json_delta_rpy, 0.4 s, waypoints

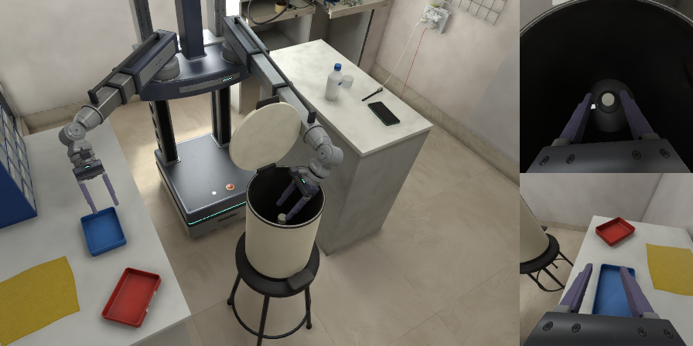R 622 -557 129, 79 7 -62, 8 -100 0, 52. L 850 -53 76, -5 -55 -83, -100 8 0, 52. Camera 1423 -505 1028, -58 35 -73, 48 88 4

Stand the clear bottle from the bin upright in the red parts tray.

{"right": {"position": {"x": -1.2, "y": -1.6, "z": -45.9}}, "left": {"position": {"x": 0.2, "y": -2.2, "z": -44.4}, "rotation": {"roll": 0.2, "pitch": -0.1, "yaw": -0.2}}}
